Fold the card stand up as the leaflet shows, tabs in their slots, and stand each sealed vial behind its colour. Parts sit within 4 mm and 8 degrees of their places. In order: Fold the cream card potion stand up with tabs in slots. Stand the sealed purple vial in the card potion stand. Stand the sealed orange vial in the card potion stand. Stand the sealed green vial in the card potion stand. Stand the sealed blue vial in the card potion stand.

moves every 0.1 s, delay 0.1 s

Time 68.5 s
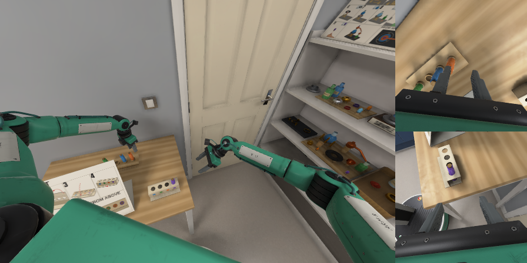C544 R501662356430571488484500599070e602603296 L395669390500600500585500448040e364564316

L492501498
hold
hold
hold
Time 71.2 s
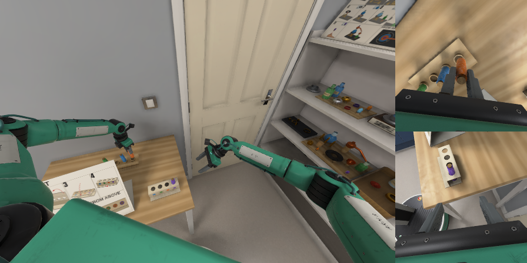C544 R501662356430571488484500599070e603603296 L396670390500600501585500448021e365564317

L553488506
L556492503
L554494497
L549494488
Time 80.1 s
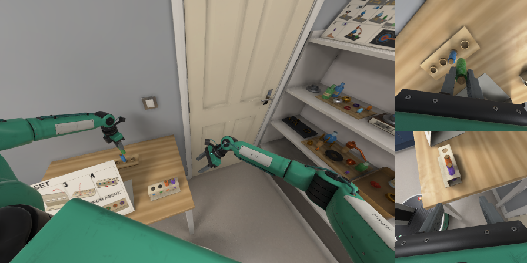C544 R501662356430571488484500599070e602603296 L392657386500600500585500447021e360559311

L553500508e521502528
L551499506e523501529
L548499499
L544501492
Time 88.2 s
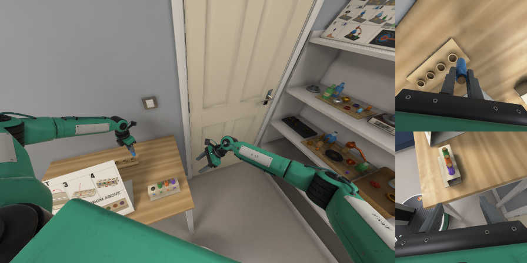C544 R501662356430571488484500599070e602603296 L403667389500600500585500447021e367563320

L549495495e517499518
L543495486e513497514
L537496479
L531497470
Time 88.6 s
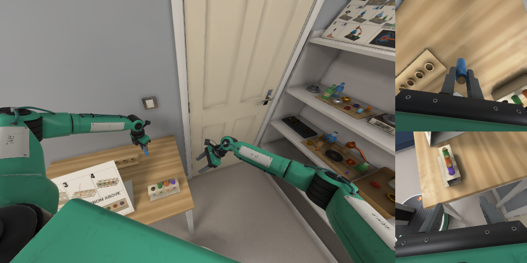C544 R500662356430571488484500599070e602603296 L422666386500600500585500447021e371562325

L525497462
L518499453
L515499446
L513500443500499500500e489498488
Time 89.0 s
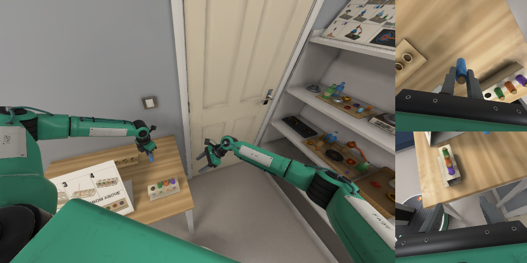C544 R500662356430571488484500599070e602603296 L432665370500600500585500447021e367562320

L513500443
L513500443
L512501444
L509507454
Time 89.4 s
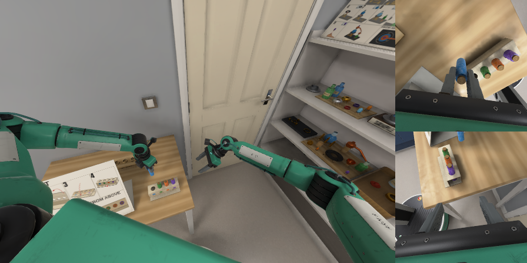C544 R500662356430571488484500599070e602603296 L437666346500600500585500448021e363562315

L507512466
L504509482
L502503493
hold
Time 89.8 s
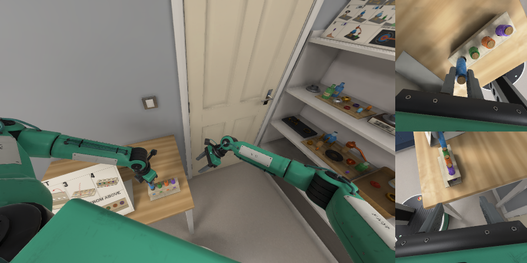C544 R500662356430571488484500599070e602603296 L439669335500600500585500448021e363565315

hold
L501503499
L502508499
L501512499
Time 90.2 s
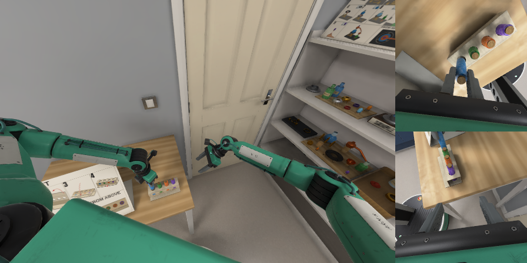C544 R500662356430571488484500599070e602603297 L440671335500600499585500448021e364565316

L500514499501500500500e504510503
L500518499
L501521498
L501520499
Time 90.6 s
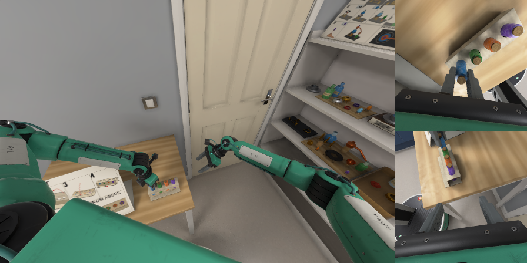C544 R500662356430571488484500599070e602603297 L439679335500600500585500448021e366570318

L501515499500500500519
L500507499
L500502498
hold
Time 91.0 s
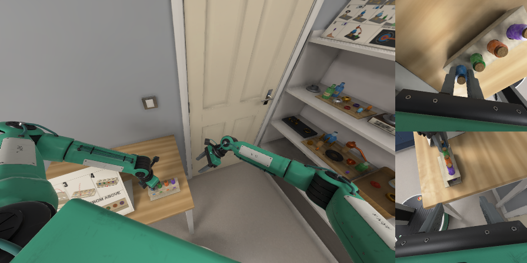C544 R500662356430571488484500599070e602603297 L439683335500600500586500448021e367571319

hold
hold
L501495499
L501480499
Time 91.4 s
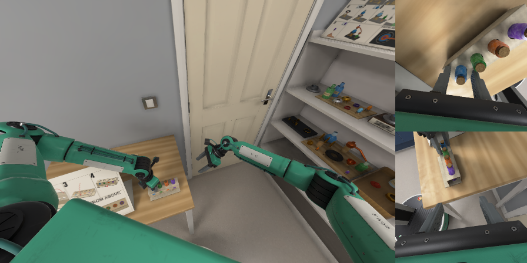C544 R500662356430571488484500599070e602603296 L439683335500600500586500448040e367572319

L501465499
L502457501
L505458504
L510461511e500488501
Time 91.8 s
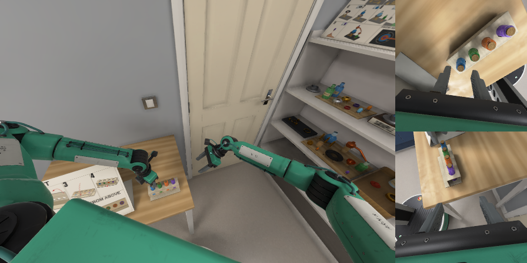C544 R500662356430571488484500599070e602603297 L440667336500600500585500448040e362566314

L515466517e506487510
L518468522
L518470522
L512480513
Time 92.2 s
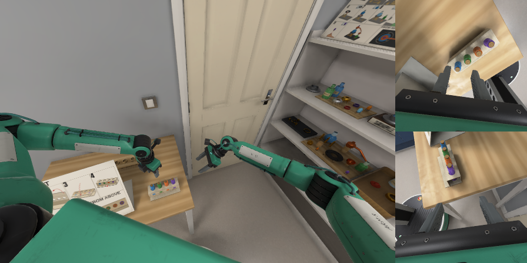C544 R500662356430571488484500599070e602603296 L447654344500600500585500448040e365561318

hold
hold
hold
hold
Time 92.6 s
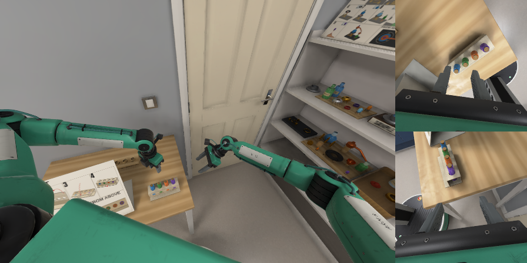C544 R500662356430571488484500599070e602603297 L448652345500600500585500448040e366561319

L501499499
L501499500
L501499500
hold
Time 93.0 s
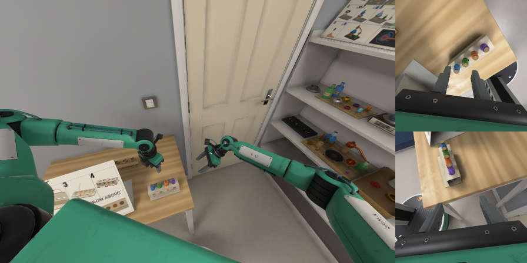C544 R500662356430571488484500599070e602603296 L448652346500600500585500448040e366561319

hold
hold
hold
hold
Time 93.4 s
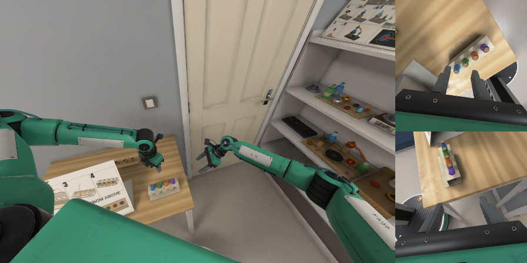C544 R500662356430571488484500599070e602603296 L448652346500600500585500448040e366561319

hold
hold
hold
hold
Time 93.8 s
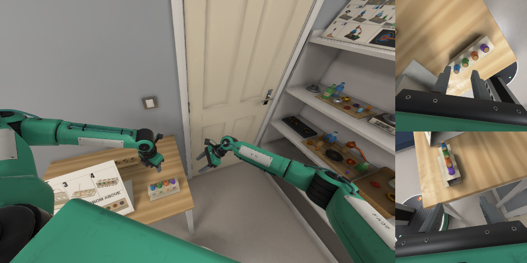C544 R500662356430571488484500599070e602603296 L448652346500600500585500448040e366561319

done
